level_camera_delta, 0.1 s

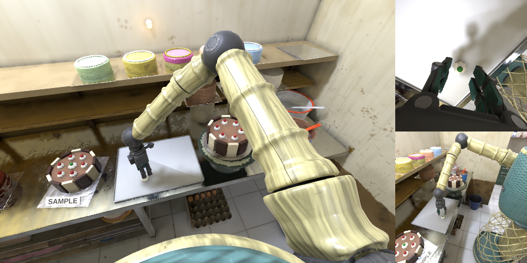R -270 740 499, 0 100 -3, 58 -2 -81, 50. Base. Camera 1641, 0 69 73, 100 0 0

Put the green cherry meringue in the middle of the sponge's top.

R493512496501501502500 B500500500
